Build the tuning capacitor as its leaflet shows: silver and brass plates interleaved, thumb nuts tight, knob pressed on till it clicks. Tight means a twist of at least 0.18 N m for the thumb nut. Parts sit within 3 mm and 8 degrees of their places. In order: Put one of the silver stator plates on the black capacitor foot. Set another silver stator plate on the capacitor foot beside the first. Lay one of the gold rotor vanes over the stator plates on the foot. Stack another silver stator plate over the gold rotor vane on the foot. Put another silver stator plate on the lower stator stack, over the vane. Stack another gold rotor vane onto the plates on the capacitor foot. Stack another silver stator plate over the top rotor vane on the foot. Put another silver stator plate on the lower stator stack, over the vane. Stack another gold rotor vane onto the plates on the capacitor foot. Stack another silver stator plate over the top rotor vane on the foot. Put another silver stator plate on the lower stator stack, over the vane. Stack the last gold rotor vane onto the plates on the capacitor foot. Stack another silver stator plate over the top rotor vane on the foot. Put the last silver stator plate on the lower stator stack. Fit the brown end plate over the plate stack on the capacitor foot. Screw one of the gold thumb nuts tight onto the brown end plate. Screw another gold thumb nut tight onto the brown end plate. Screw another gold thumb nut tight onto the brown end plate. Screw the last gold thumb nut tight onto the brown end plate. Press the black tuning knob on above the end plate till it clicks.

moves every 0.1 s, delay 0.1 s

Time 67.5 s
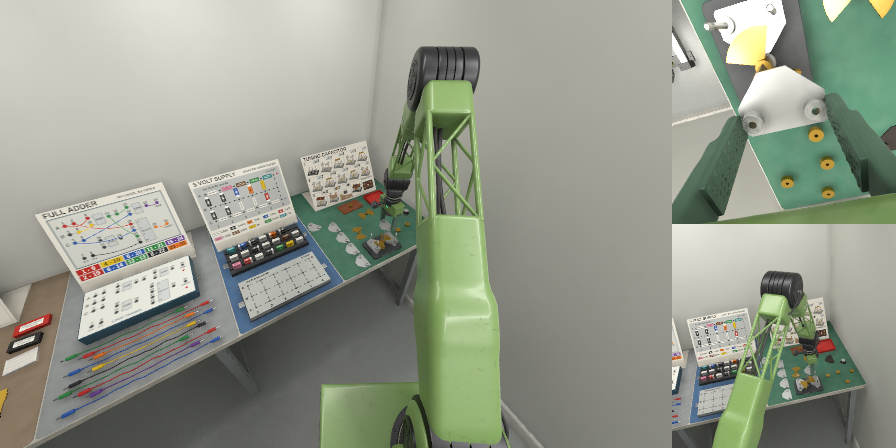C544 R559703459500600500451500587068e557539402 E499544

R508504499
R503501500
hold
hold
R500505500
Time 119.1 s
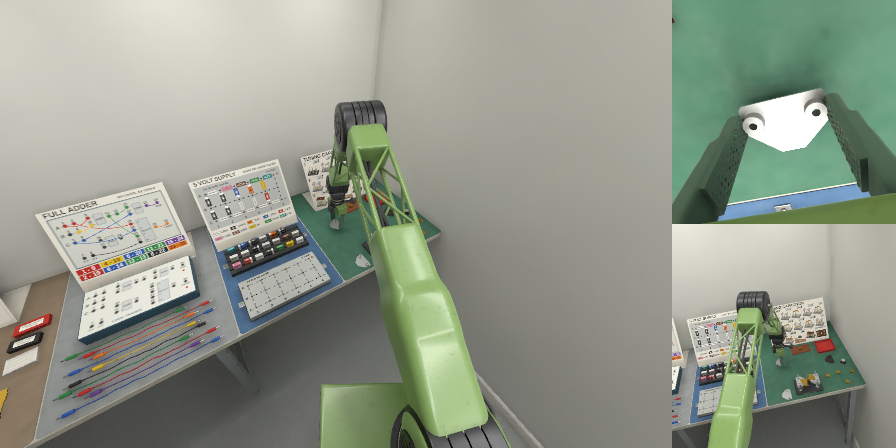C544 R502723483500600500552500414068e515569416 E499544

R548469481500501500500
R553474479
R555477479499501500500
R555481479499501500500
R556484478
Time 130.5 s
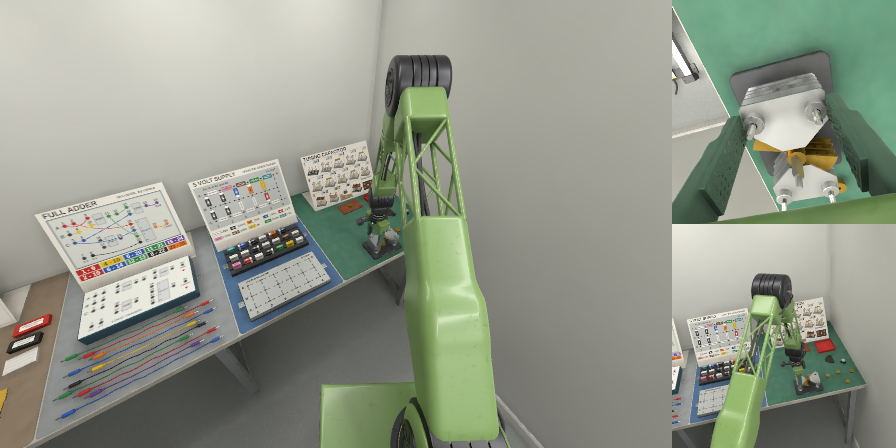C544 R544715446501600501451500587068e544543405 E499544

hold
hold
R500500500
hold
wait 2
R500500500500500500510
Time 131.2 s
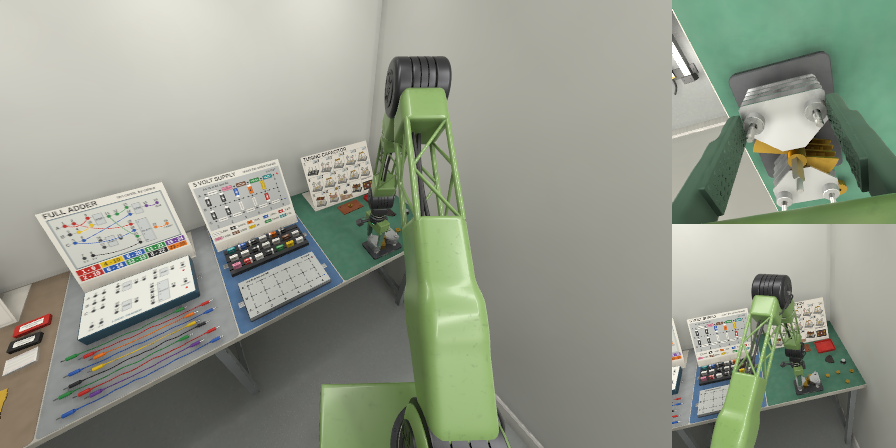C544 R544715446501600501451499587068e544543405 E499544

R500500500500500500508
hold
hold
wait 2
R500493500
R500484500
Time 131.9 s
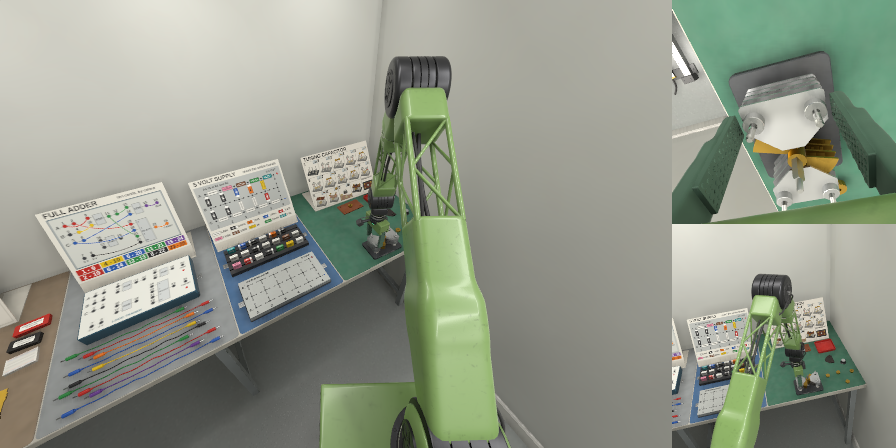C544 R544715446501600501451499587076e544543405 E499544

R500472501
R499464505500501500460
R495468517500505500460
R490477531500511500460
R486492546499521501465
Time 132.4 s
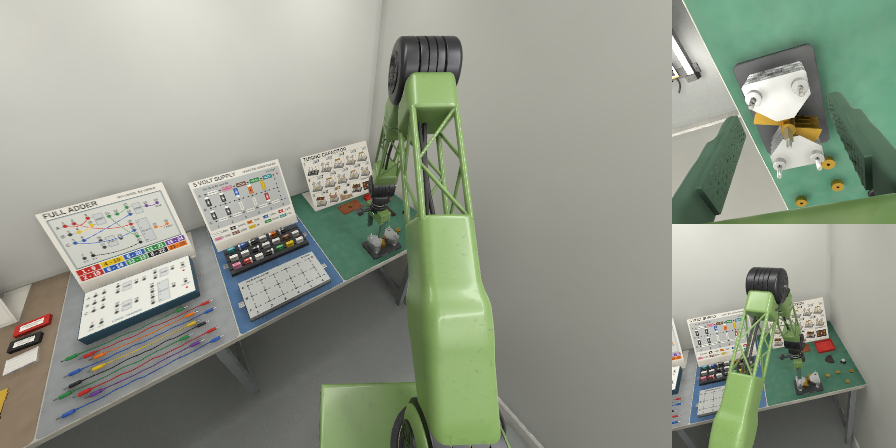C544 R543701450501600501454499589067e543534399 E499544

R485501554500530501500
R484510557500534500500
R483515557500535500500
R483518556501536501500
R484521555501536501500
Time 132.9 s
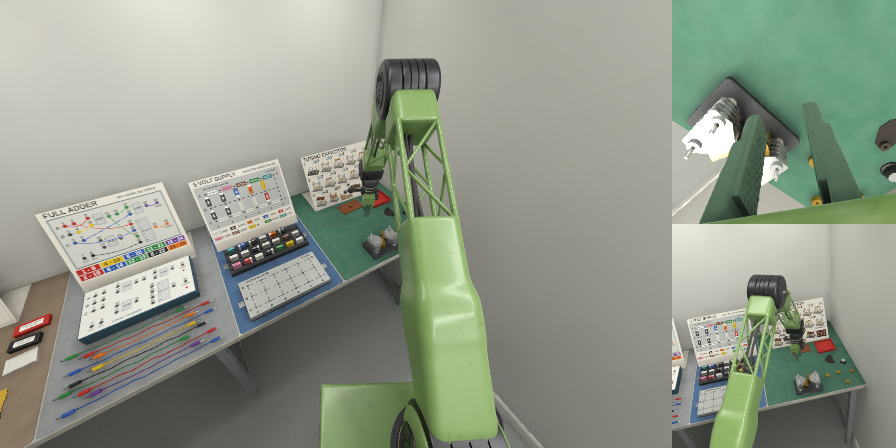C544 R535701474501600500499500600032e538547407 E499544

R484522554501536500500
R484524555501535500500
R484526554501534501500
R484527553501532501500
R486526549501524500500
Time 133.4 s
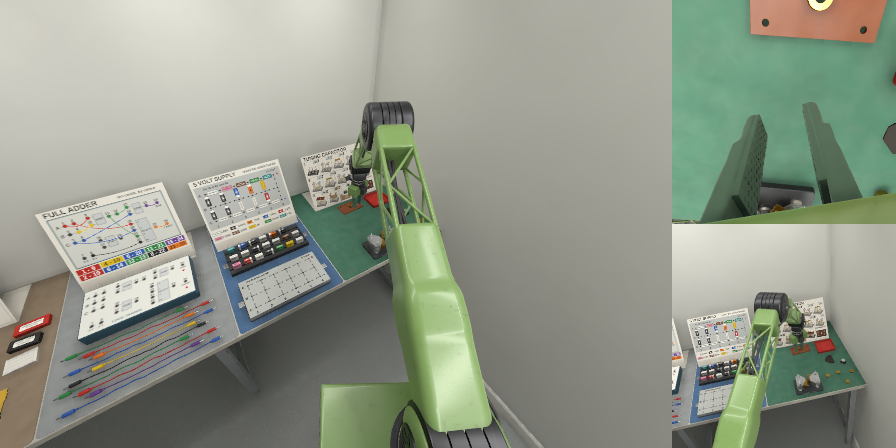C544 R526712504500600500562500579032e533574421 E499544

R488524542501515500500
R491519531501507500500
R495513520
R498506509
hold
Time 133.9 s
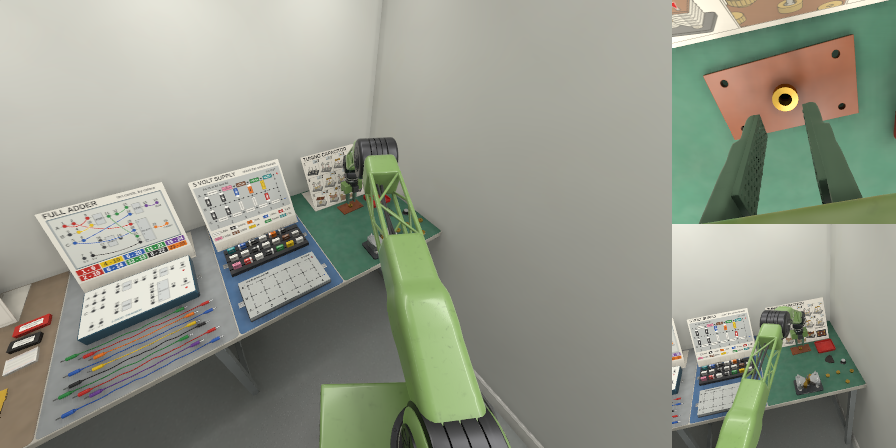C544 R520724525500600499583500555032e530601428 E499544

hold
R500506500
R500513501
R500517501
R500516500
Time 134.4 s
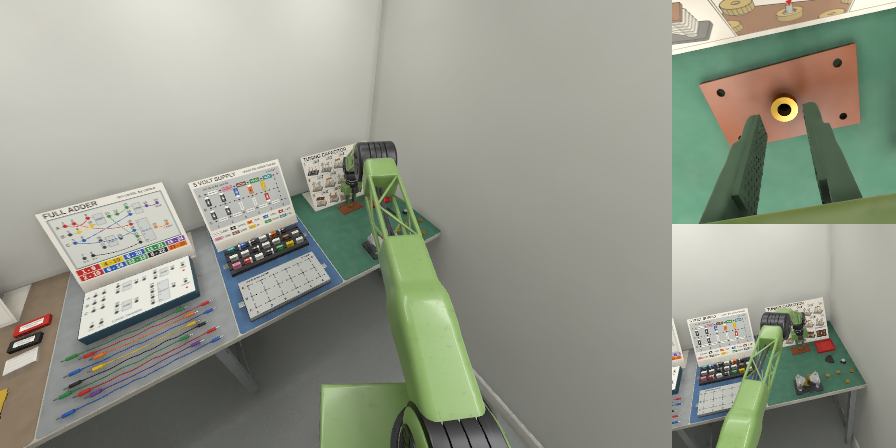C544 R519728527500600500583500555032e530603429 E499544

R500512500
R500507500
R500503500
hold
R500500500500500500483
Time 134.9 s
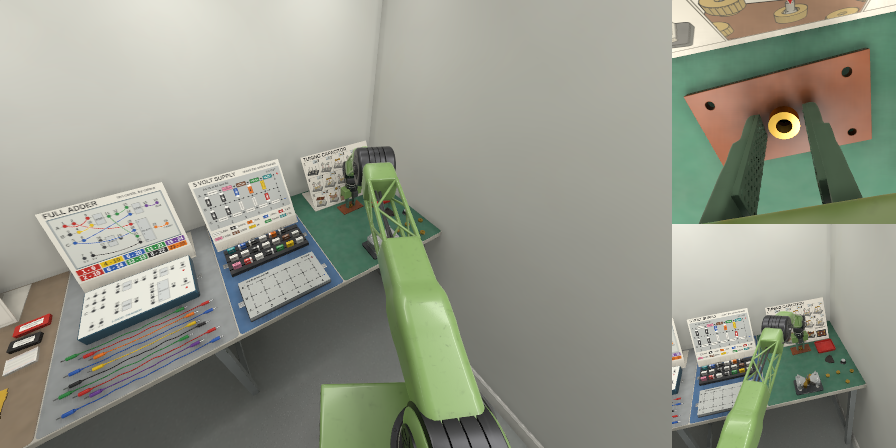C544 R519733527500600500583500556032e530608430 E499544

R500500500
hold
hold
hold
hold
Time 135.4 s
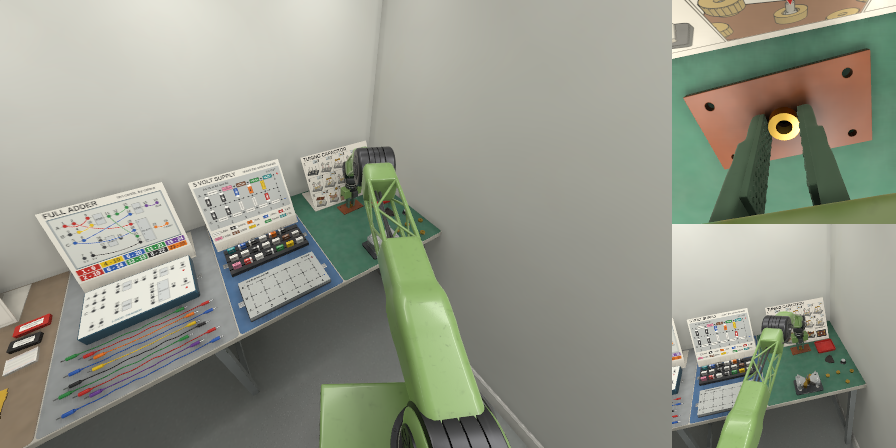C544 R519733527500600500583500556024e530608430 E499544

hold
hold
hold
hold
R500492500
R501483497
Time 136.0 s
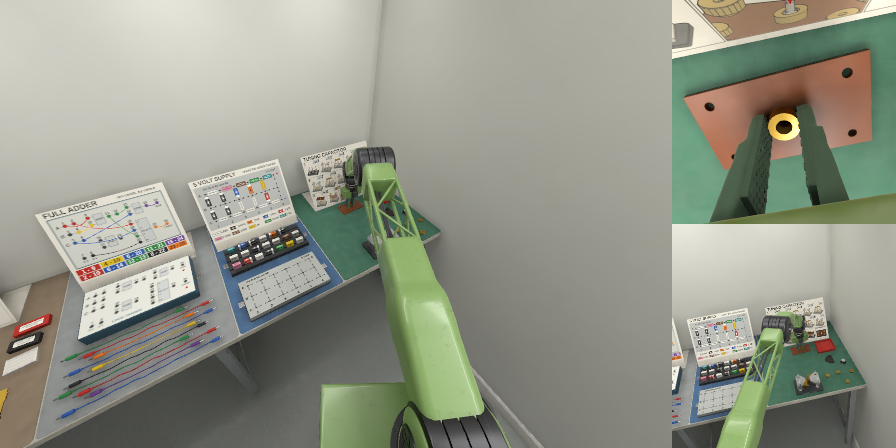C544 R519733527500600500583500556023e530608430 E499544

R506473488
R511467477
R517467465500501501500
R521471455499502500500
R524476450499502500500
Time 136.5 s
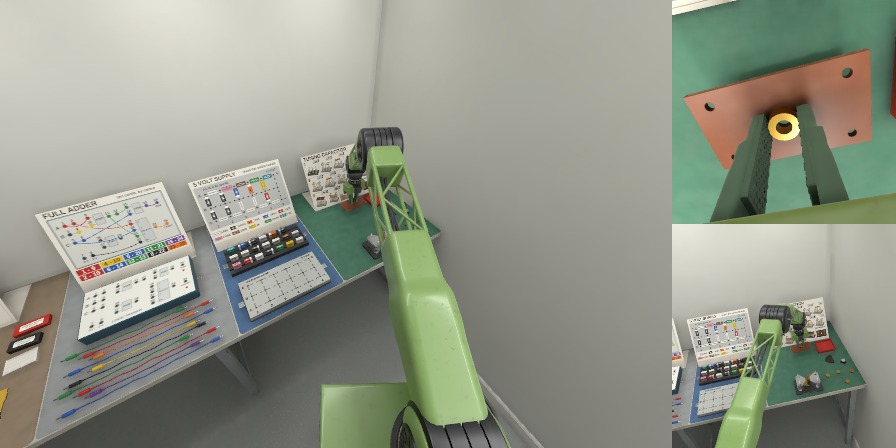C544 R524720518500600501583500555023e533587425 E499544

R524480448499502500500
R524482448499502500500
R525485448499502500500
R525487447499502500500
R525488446499502500500
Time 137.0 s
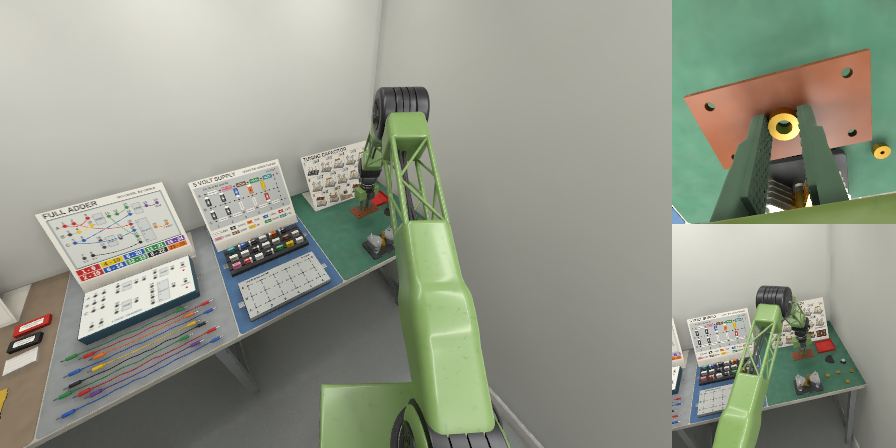C544 R537709491500600501586500552023e541558414 E499544

R525490446
R525492447499502500500
R523495451
R521498457
R515501469
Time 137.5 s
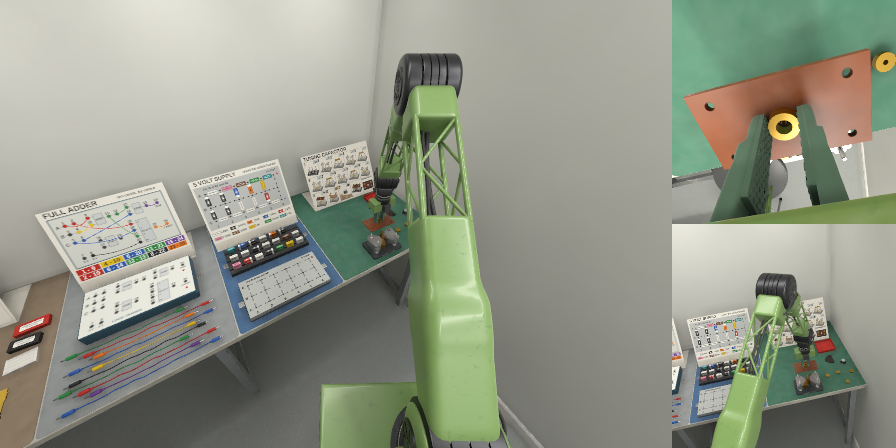C544 R549704465499600501587500549023e550541404 E499544

R509504481
R504503492
hold
hold
R500500500
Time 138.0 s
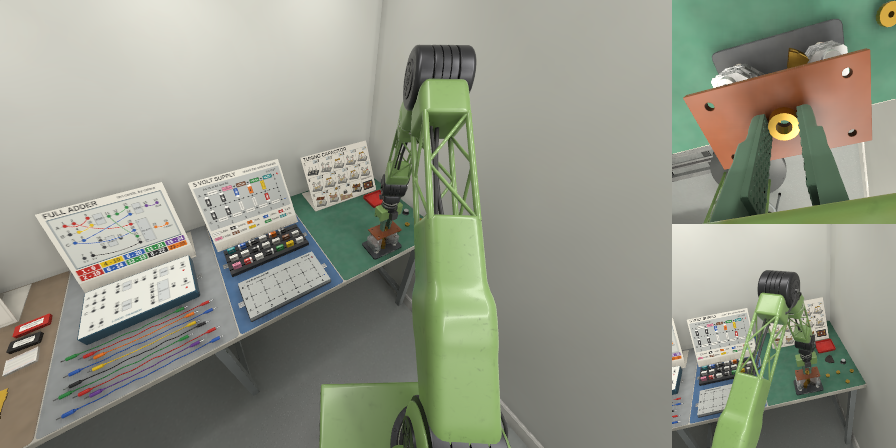C544 R555705453500600500587500549023e553538402 E499544

R500501500
R500505500
R500509500
R500510500
R500508500
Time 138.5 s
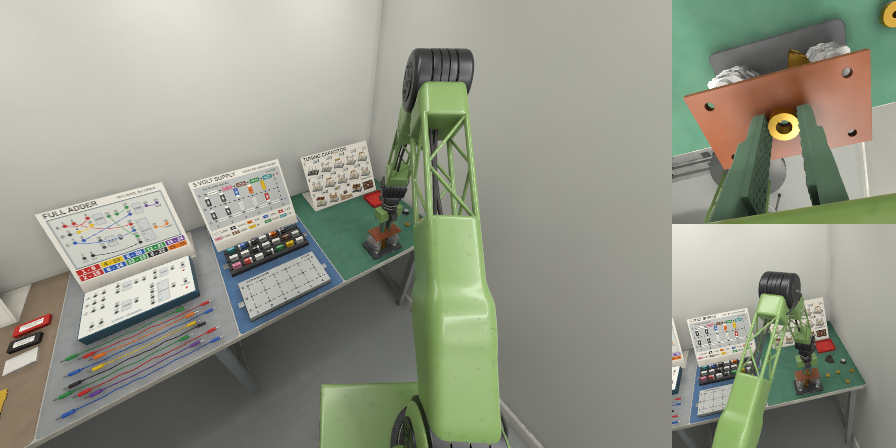C544 R555708453500600500587500549023e553539403 E499544

R500506500
R500506500
R500506500
R500507500
R500508500
